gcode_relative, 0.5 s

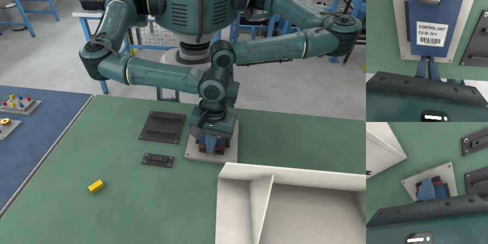R 482 -6 895, 1 0 -100, -39 -92 0, 0. L 344 34 894, -1 0 -100, -39 -92 0, 8. Base. Camera 910 -93 1400, -73 2 -68, 6 100 -3

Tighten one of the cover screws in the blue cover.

T1 G91 G1 X-2.6 Y-3.3 Z-0.4 A0.1 B0.2 C-27.1 S0.0
T2 G91 G1 X2.0 Y3.0 Z-0.1 A0.0 B0.0 C-27.5 S0.0
